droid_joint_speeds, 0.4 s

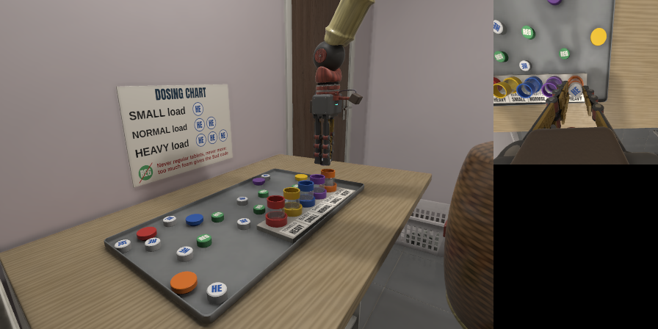R joints 2 9 37 102 0 31 -8, 514 -16 120, 1 0 -100, 10 -100 0, 30. Torso joints 301. Camera 108 681 316, 71 -66 -26, -69 -72 -5

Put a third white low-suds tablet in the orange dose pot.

[0.00, -0.03, 0.02, 0.04, -0.01, -0.04, 0.03, 0.81, 0.000]
